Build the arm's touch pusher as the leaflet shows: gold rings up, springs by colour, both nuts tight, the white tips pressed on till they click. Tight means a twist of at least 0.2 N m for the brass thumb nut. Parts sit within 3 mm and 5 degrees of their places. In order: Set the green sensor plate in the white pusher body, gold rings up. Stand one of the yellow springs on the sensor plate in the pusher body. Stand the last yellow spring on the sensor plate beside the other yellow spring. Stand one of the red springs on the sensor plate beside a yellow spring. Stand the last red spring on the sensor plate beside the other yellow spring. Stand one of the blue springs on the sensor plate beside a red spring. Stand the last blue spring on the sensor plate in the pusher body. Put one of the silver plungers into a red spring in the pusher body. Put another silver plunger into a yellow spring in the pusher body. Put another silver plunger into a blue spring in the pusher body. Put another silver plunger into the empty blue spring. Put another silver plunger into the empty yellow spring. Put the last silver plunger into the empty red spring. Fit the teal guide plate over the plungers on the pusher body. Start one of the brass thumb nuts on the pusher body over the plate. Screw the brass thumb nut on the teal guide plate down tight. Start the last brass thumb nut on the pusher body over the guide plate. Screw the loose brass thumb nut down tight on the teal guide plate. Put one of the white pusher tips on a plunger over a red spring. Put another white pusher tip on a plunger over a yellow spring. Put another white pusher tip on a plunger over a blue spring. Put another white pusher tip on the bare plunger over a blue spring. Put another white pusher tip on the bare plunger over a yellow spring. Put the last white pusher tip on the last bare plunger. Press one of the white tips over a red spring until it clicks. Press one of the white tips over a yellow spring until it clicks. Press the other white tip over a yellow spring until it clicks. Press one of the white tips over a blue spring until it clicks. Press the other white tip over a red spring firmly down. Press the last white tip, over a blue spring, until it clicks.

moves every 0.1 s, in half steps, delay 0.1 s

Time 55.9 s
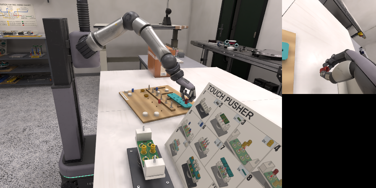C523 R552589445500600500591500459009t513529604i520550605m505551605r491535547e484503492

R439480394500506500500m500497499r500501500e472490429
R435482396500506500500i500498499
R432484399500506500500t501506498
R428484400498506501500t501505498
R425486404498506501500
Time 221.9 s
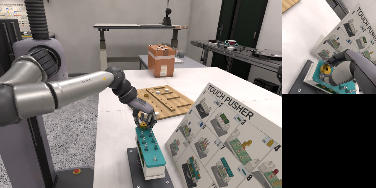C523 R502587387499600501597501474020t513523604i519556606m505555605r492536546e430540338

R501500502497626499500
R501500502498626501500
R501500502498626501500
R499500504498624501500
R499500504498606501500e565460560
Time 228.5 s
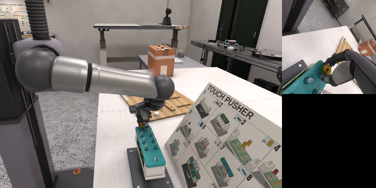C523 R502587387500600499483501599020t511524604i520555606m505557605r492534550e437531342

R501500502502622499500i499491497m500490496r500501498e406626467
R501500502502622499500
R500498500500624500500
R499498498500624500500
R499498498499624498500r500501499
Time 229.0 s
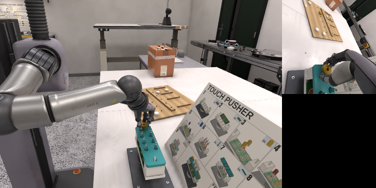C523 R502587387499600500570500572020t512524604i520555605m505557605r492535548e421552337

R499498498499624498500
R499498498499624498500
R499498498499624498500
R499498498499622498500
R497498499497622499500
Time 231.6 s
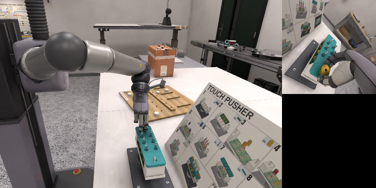C523 R502587387500600500499500400032t512517604i521561605m505561605r492534552e456518357

Rr500500503
hold
R499500503500488500500
R499500503500466500500
R498498501500436500500
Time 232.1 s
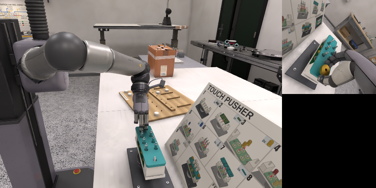C523 R502587387500600500507500400032t512517605i520561605m505561606r492534555e455519356

R498498501500408500500e442528444
R498498501500388500500
R498498501499380498500
R499498503499378498500
R498498505499378498500
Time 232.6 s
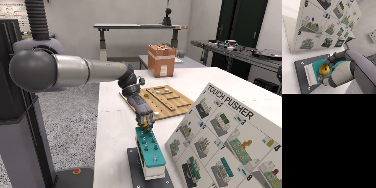C523 R502587387500600501578501437032t512517605i520561605m505561606r492534555e437531342

R499500504499378498500e393640465
R499500503499378498500
R499500498499378498500
R499500498499378498500
R502498499499378498500
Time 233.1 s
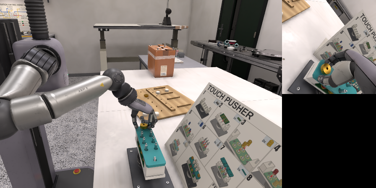C523 R502587387499600501596501527032t512517605i520561605m505561606r492534555e419554337

R503498501499378496500
R501498502499378498500
R501498502501376497500
R501496502501376497500
R501496502501378497500
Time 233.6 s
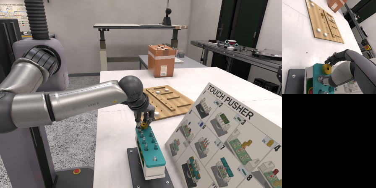C523 R502587387500600500534500594032t512517605i520562605m505561606r492534555e428543338

R501496502500378500500
R501496502500378500500
R499498504502378499500
R500498506502378499500
R499498504502378499500
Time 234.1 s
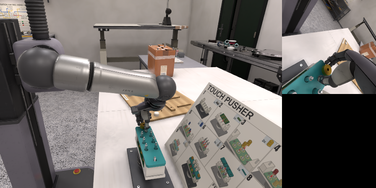C523 R502587386500600500443500583032t512517605i520562605m505561606r492534555e450524350

R499498504500376500500
R499498503500388500500
R499498503500406500500
R498498501500436500500
R498498501500466500500
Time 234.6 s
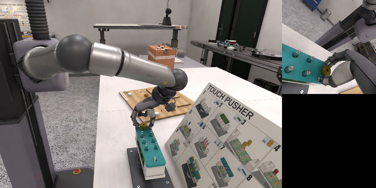C523 R502587387500600501401500517032t512517605i520562605m505561606r492534555e461520362

hold
hold
hold
Rt500505500i500496500m500495500
Rt500506500i500495500m500494500
R499500503t500506500m500494500
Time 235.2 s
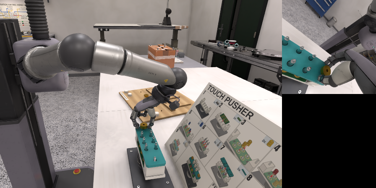C523 R502587387500600501401500512025t513520605i520558605m505558606r492534555e461520363

Rt500501499i501500500m500499499
Rt501507498i500499499m500497498
Rt501513497i499496499m500494498r500500498
Rt501516496i499494499m500493498
Rr500500497
R496498501499502498500t501516496i500495499m500492497
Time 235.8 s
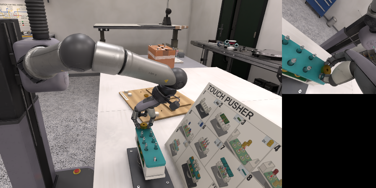C523 R502587387500600501401500512020t513523604i519555605m505556605r492534553e461520363

R496498501500522500500r500500498
R496498501500548500500r500500498
R496498501500580500500t501516495r500500498
R496498501500604500500e454516448
R498498501500618500500r500501498
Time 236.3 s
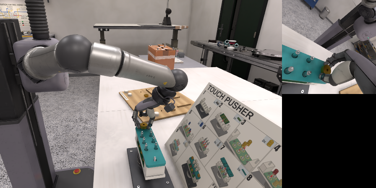C523 R502587387501600500410501544020t512523605i520554605m505556605r492534550e457521357

R498498501501622502500
R498498501500622500500
R498498501500622500500t503514496m500491497r500501498e401556429
R497500499500622500500
R498500501502624499500
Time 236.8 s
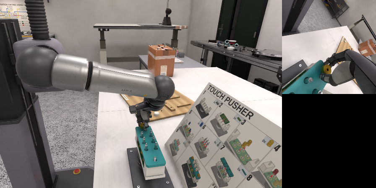C523 R502587387500600499482501598020t512524604i520555605m505557606r492535548e438530342

R499500503502624499500i499493498m499489496r500501500
R501500502502624499500e416628485
R501498502502624499500
R500498500499624498500
R500498500499624498500
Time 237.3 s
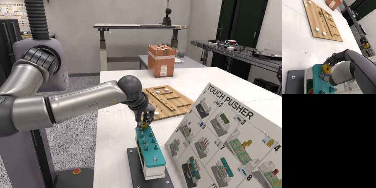C523 R502587387499600500570501572019t513525604i520556605m505557605r492536547e421554338

R499498498499624498500e494504500
R499498498499624498500
R499498498499624498500
R499498498499624498500
R499498498499624498500
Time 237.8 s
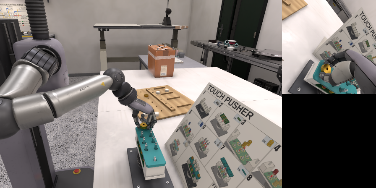C523 R502587387499600501599501484019t514525604i521556605m505556605r492536547e427545338

R499498498497624499500
R499498498497624499500t499512496i498492497m500492497
R499498498496624501500
R497498499498620501500
R497496499498604501500t498515496i499494499m500494499
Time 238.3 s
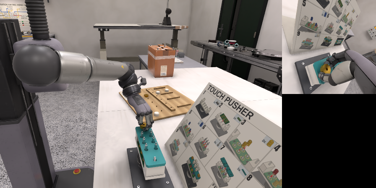C523 R502588387500600501545501410019t515522604i520555604m505554605r492536547e450519352

R496496499498582501500
R496496499498550501500
R496498499498524501500
hold
Rt498514496i499495499m500495498
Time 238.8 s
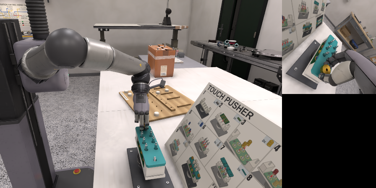C523 R503587387501600501499501400020t514522605i520554605m505554606r492536547e456516358

Ri499496499m500496498
Rt499510498i499497499m500497499
Rt500503500i500499500m500499500
Rt500499500i500501500m500501500
Rt500498500i500502500m500502500
Rt500497500i500503500m500503500
Rt500497500i500504500m500505500
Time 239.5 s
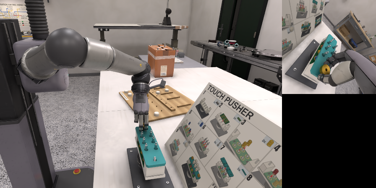C523 R502587387500600501499501400025t514519605i520557605m505557606r492536547e456517358

Rt499497499i500504500m500505500r500499504
Rt499499499i500503500
Rr500499504
Ri500501500r500499504
Rr500499504
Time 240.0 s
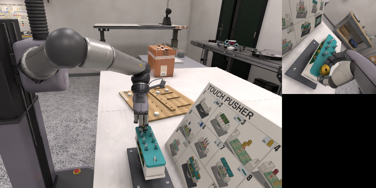C523 R502587387500600500499500400032t513517604i520561605m505561606r492535552e456516358

Rr500499503
R499498503500496500500e498508494
R499498503500476500500
R498498501500452500500
R500498500500420500500
